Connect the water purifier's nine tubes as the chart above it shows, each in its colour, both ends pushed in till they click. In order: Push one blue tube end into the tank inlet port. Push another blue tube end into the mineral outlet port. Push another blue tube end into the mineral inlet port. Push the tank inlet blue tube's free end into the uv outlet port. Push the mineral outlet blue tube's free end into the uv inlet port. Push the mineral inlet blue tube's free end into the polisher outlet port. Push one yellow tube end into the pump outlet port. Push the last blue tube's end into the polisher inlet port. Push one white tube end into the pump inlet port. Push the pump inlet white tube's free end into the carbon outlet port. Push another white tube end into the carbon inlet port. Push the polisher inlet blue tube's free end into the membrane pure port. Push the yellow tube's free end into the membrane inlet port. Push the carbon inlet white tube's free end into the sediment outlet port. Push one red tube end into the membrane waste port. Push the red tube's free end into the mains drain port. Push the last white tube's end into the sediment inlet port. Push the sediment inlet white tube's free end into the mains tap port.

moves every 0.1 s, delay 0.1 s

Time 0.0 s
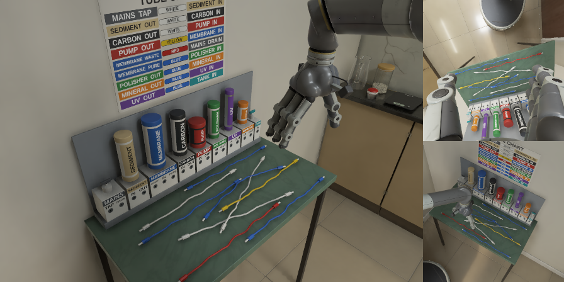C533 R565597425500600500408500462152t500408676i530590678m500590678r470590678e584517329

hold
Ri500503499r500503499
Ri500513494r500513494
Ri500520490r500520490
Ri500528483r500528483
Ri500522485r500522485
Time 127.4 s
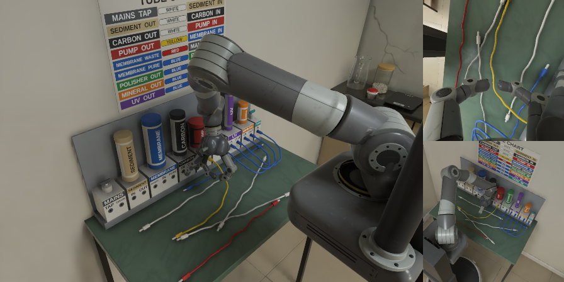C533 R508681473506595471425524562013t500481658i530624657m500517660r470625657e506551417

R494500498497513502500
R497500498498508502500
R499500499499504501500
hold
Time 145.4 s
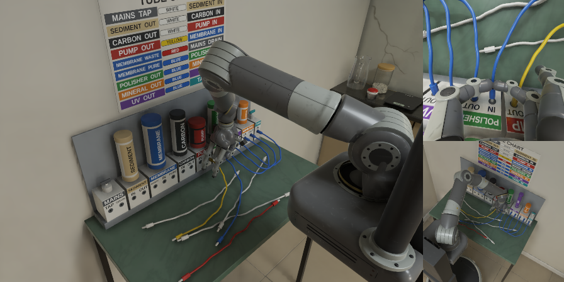C533 R517691518500599510431507428000t500487659i530595676m500508660r470594676e511560435

R496498502
hold
hold
R496499503501499501500
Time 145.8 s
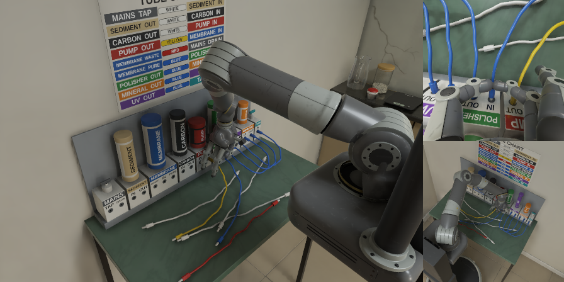C533 R516691518500599510431507428000t500487659i530595676m500508660r470594676e511560435

R494498504502498502500
R493498506502499503500
R492498507502499503500
R491498508502499502500
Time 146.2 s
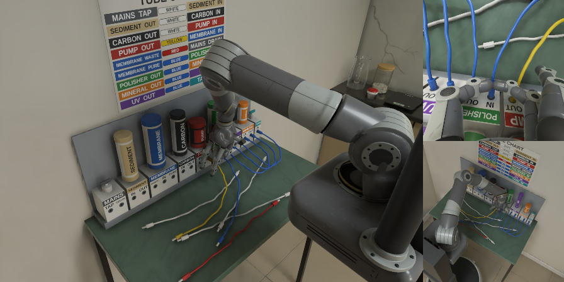C533 R515691520497599512431507428000t500487659i530595676m500508660r470594676e511559435

R490498508t500515490i500501500m500478486r500501500
Rt500513491i500503499m500481488r500503499
Rt500511493i500505497m500485491r500506498
R496499503t500509494i500507496m500488493r500508496
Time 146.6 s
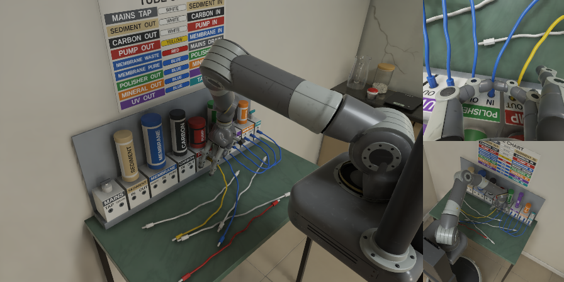C533 R514690520496599513432507427000t500487659i530597676m500508660r470596675e511559436

R499500501t500506496i500509495m500492496r500510495
R500500499t500505497i500511494m500494497r500510494
R501500498i500510494r500510494
Rt500506496i500508495m500493496r500507495
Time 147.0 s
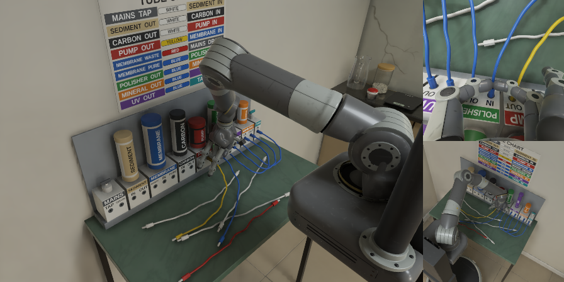C533 R515690520496599514432507427000t500487659i530607670m500509660r470607670e511559435

R500501500m500492496
Rt500507496i500501499m500491496r500501499
Ri500497502m500490495r500497502
Ri500495503r500495503
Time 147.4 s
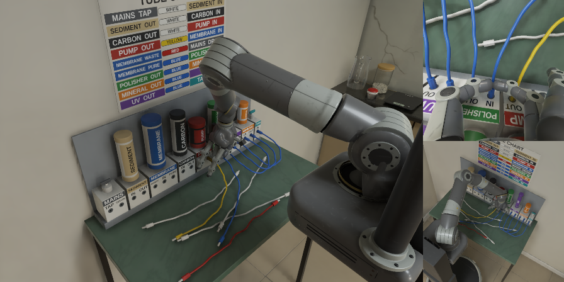C533 R515691520496599514432507427000t500487659i530612667m500509660r470612666e511558435

R500500500t500504496i500501500m500494496r500500501
Rt500499498i500509494m500502499r500509494
Rt500495499i500513490m500508500r500514489
Rt500494499i500511491m500509500r500512490
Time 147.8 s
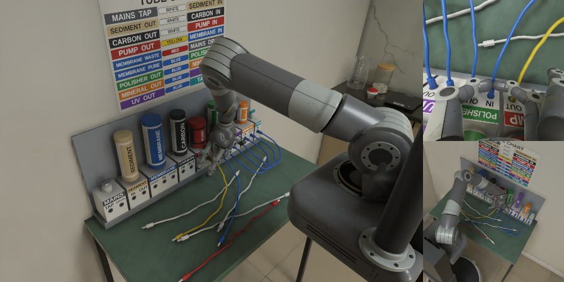C533 R515691520496599514432507427002t500485658i530618663m500511660r470617663e511558435

Rt500495500r500507494
hold
hold
hold
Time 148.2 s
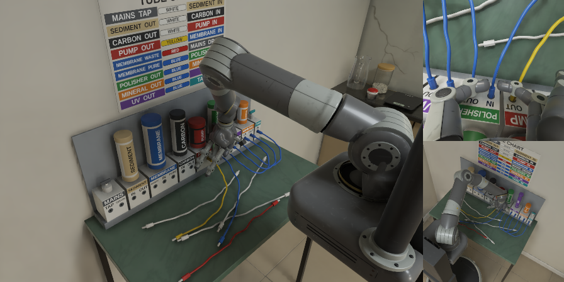C533 R515691520496599514432507427012t500481658i530624657m500517660r470624657e511558435

R500500499m500501501
R501499498
R501498498
R503495496m500501501
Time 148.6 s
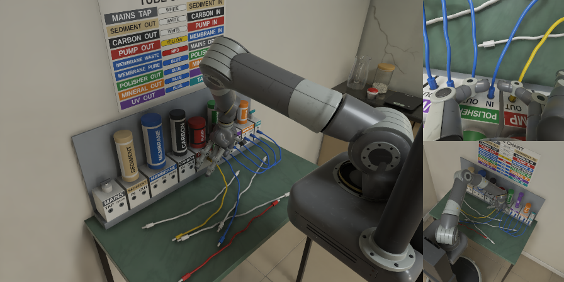C533 R515690519496599514432507427013t500481658i530624657m500517660r470624657e511558435

R508486489500499500500
R511478479499495500500m500499500
R509479466498485500500m500499499
R506485457497476499500e503472479
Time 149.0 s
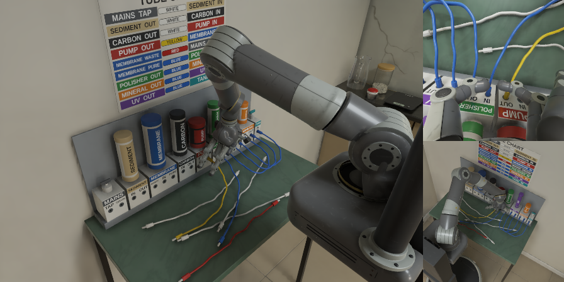C533 R518684512495599513437506423013t500480658i530624657m500517661r470624657e512551432

R501493456497471499500e501479480
R497499458497469499500
R496502459497469498500
R496502460497469498500
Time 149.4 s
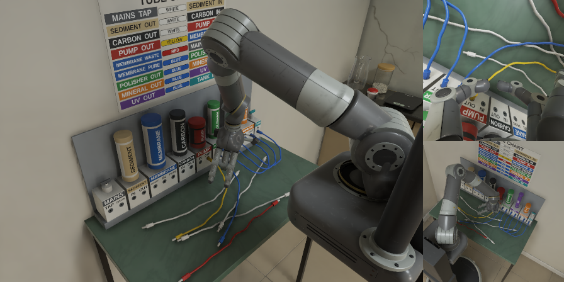C533 R518681491492600505483504402013t500480658i530624657m500517660r470624657e513539421

R496502460497469498500
R496502460497469497500
R496503460497469497500
R495504460498470497500
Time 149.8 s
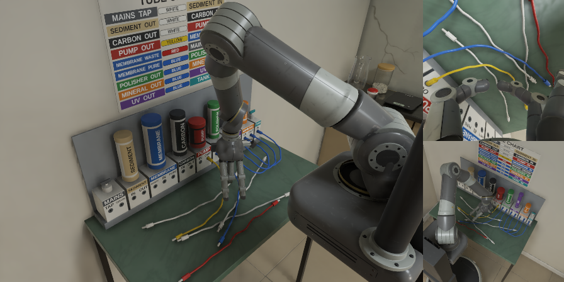C533 R516682475494600499525500403013t500480658i530624657m500517660r470624657e513536415

R496505460498470497500
R496505460499469497500
R496504461499469497500e496499471
R496504462499470496500
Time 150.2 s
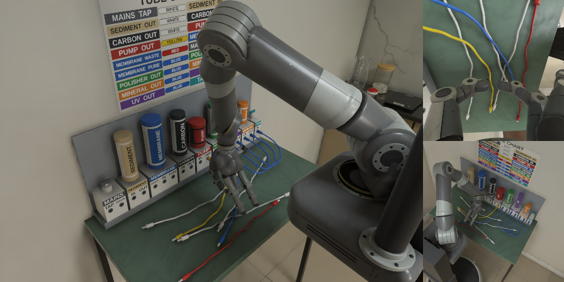C533 R515684457500600496567497426013t500480658i530624657m500517660r470624657e512534405

R496504468500476497500
R497504476500482498500
R499502485500488499500
R500501490500493499500
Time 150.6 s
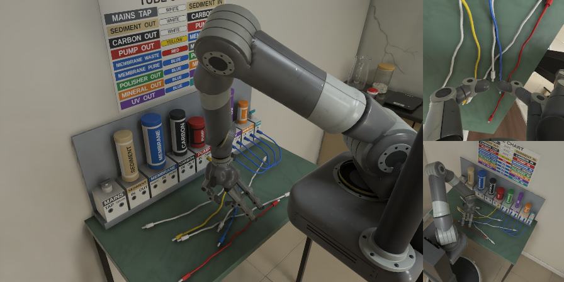C533 R513686445506600497588494453013t500480658i530624657m500517660r470624657e511534394

R500501495500496499500
hold
hold
hold
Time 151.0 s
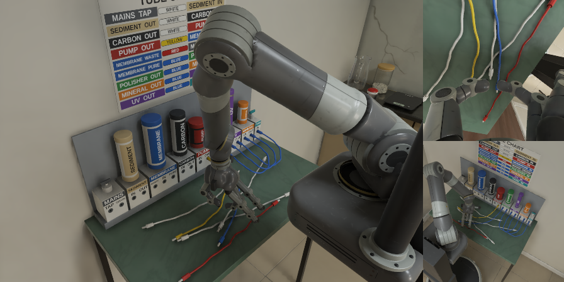C533 R513686443507600497590493457013t500480658i530624657m500517660r470624657e511534391

hold
hold
R501509502500501501500
R503518505
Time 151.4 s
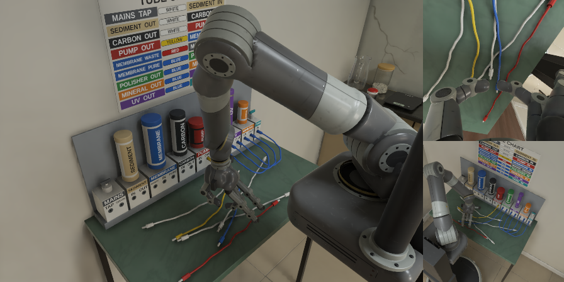C533 R513686443506600497590493457013t500480658i530624657m500517660r470624657e511534391

R504524507501501502500
R504528508501502502500
R504529507501502502500e491521520
R503528505e491523516
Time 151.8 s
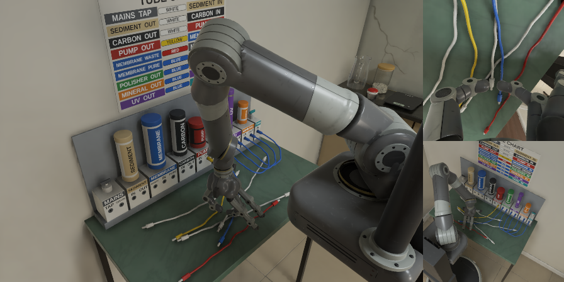C533 R515700446504600498589496455013t500480658i530624657m500517660r470624657e506543401

R502522503e493518511
R501515501500500501500e496512507
R501508500
R500504499
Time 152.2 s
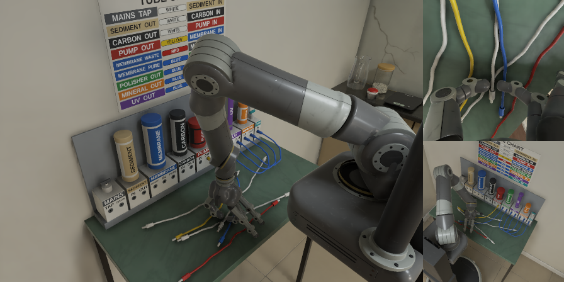C533 R516707447503600498589496454013t500480658i530624657m500517660r470624657e504549404

R498502498t500502499i500499501m500497499r500499501
R498501497t500503500i500501500m500497500r500501500
R498500496t500505500m500496500
R498499496m500496501
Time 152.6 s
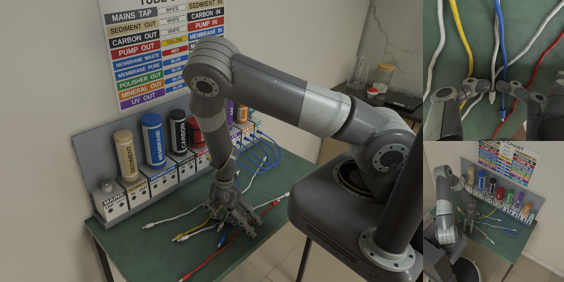C533 R515707446503600498589497454008t500483658i530625657m500514659r470625656e504550404

Rt500504500m500496501
R499500499t500504500m500496500
Rt500504500m500495500
R500499500t500504500m500495500
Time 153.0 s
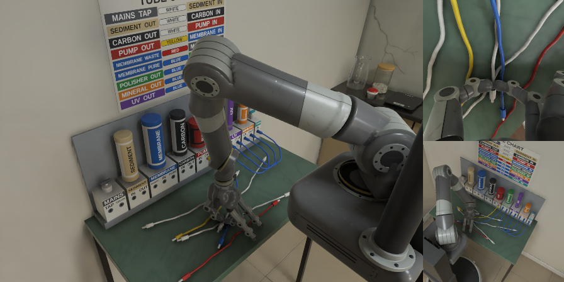C533 R514707445503600498589497454001t500486658i530624658m500511660r470624658e504549403

R500495500t500500499m500494500
R500490500t500504497i500500499m500493496r500500499
R501480500t500511493i500497503m500483489r500497502
R501471499t500517489i500494505m500476482r500494505
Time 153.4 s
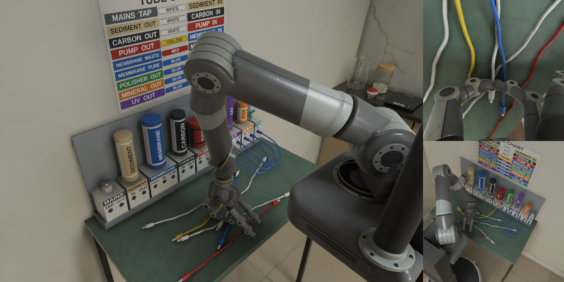C533 R514704445503600498589497454000t500486659i530622659m500508661r470622659e505547403

R500471499t500517489i500492506m500474481r500493505
R500477500i500492506r500494504
R500488501t500518488i500492506m500474481r500496503
Ri500492505r500499500
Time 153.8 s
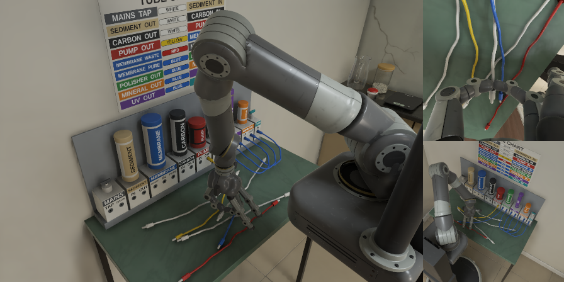C533 R514693445502600498589497454000t500487659i530614666m500508661r470608670e509537399

R501500500i500492505r500501499
hold
R498500498i500493504r500503498
R487499490500503500500
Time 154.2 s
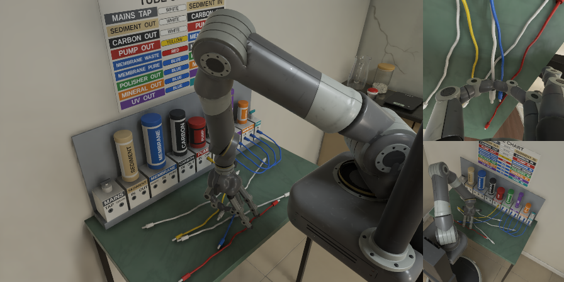C533 R514692445503600498589497454000t500488659i530605671m500508661r470604673e509537398

R475497479501506501500
R463496467501509501500i500497501
R455496460501510501500i500497501e500501456
R452494458501510501500i500497501e502503453
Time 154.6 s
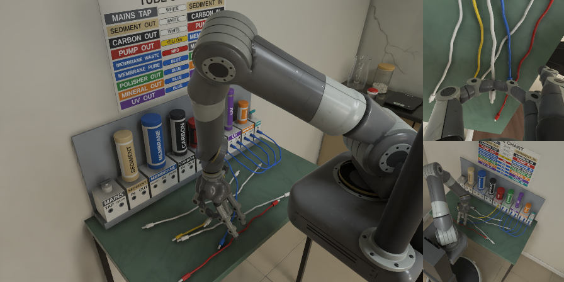C533 R502691434501600499583498445000t500488659i530599675m500508661r470605672e510536390

R452493458501510501500i500496501e504503455
R452490459501509501500i500497501
R452488459500508501500
R452486459500508500500
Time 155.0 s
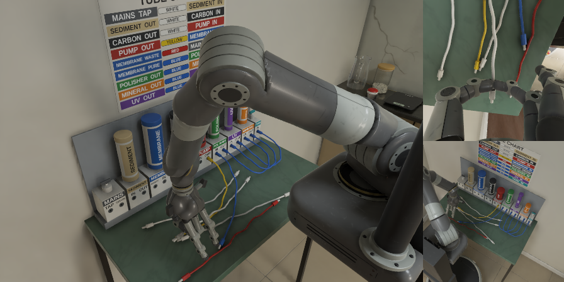C533 R480687416500600500575500434000t500488659i530595676m500508661r470605672e511537370

R453485460500507500500
R455481461500507501500
R458475462500507501500
R465464466500508500500
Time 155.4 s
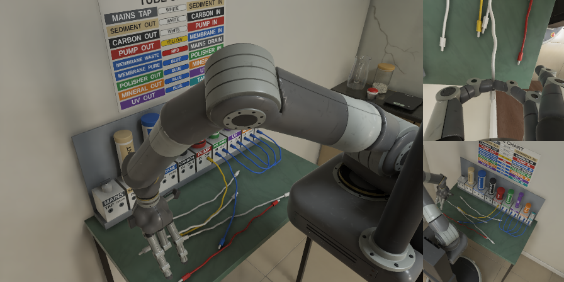C533 R458678396500600501566500425000t500488659i530595676m500508661r470605672e515540354

R474453471500509500500
R482445476499508500500
R488441480499508500500
R490440482500508500500
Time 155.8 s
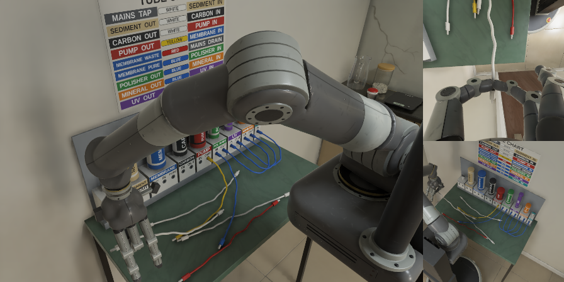C533 R449658385500600500557500418000t500488659i530595676m500508661r470605672e521534350

R490440481500508500500
R490441481500508500500
R490441483500510499500
R493443493500515499500
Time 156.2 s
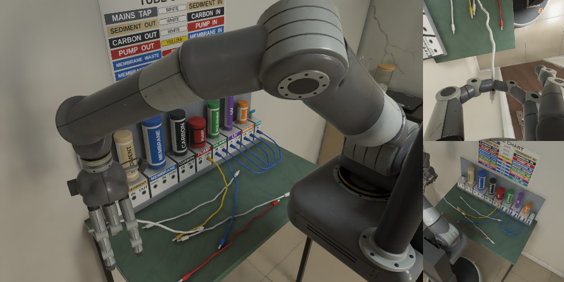C533 R444631377499600500546501411000t500488659i530595676m500508661r470605672e530524348

R497450506500521500500
R504468524499527500500
R509486539499531499500r500503498
R512497548499533499500
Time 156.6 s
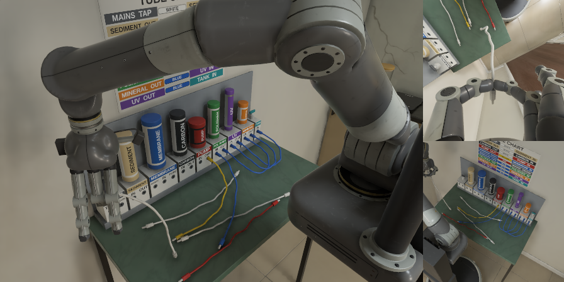C533 R445613382499600500513500401000t500488659i530595676m500508661r470605672e535518351

R513501549500533500500
R514501549500532500500
R515500549500532499500
R516501551500532499500
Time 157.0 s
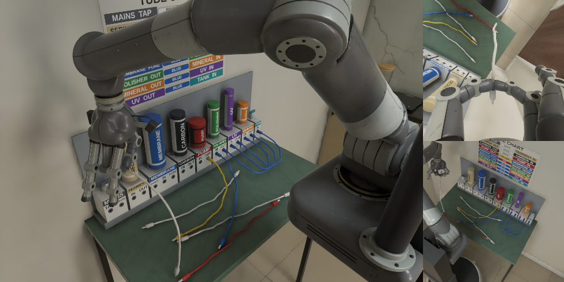C533 R450613404500600500463500407000t500488659i530595676m500508661r470605672e533517356

R518503553501532500500
R524505554501528500500
R530506554500524500500
R533508554500519500500
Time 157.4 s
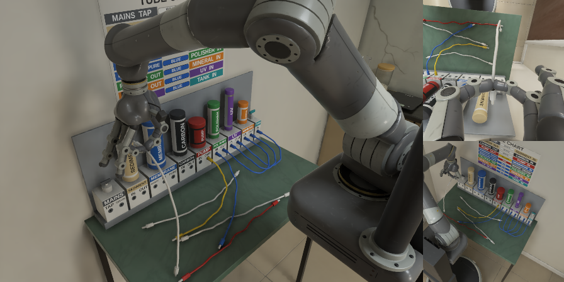C533 R460615427500600500426500433000t500488659i530595676m500508661r470605672e530517362

R535509553501515500500e492502516
R536510552501514500500e491503518
R537510551501514500500e490504522
R537512552500512500500
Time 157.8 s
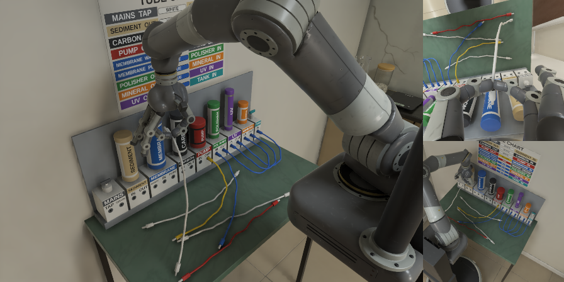C533 R475619451500600500411500454000t500488659i530595676m500508661r470605672e526518371

R536515551500510500500
R533524547
R530533543501500500500
R527541539501495499500
